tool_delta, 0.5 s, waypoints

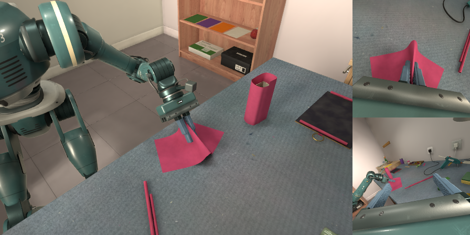R -387 344 260, 100 7 1, 0 10 -99, 110. L 28 522 509, 39 74 -55, -81 0 -58, 8. Camera 567, -2 66 75, 100 3 0

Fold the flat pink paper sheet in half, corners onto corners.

R500500500 L516500482500500500495
